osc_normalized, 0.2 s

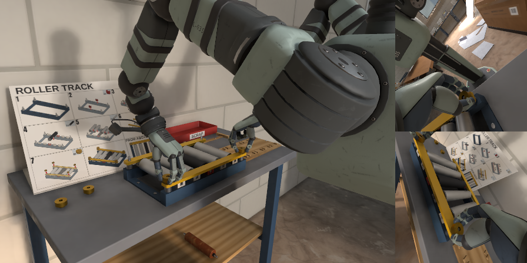R 414 -158 72, -1 1 -100, 91 41 0, 19, tips 8 23 104, 22 52 105, 5 57 106, -8 36 47. L 419 142 72, -1 0 -100, 98 18 -1, 16, tips 20 -25 104, 21 -54 105, 3 -55 105, -8 -36 47. Base. Camera -49 521 375, 67 -69 -29, -71 -70 2

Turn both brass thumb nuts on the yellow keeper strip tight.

[0.000, 0.000, 0.000, 0.000, 0.000, 0.000, 0.50, -0.013, -0.023, 0.004, 0.004, 0.009, 0.003, 0.000, 0.016, 0.003, 0.000, 0.000, 0.000, 0.000, 0.000, -0.003, 0.000, 0.000, 0.000, 0.56, 0.013, 0.022, 0.003, 0.001, -0.012, 0.000, -0.004, -0.016, 0.004, 0.000, 0.000, 0.000, 0.000, 0.000, 0.000]
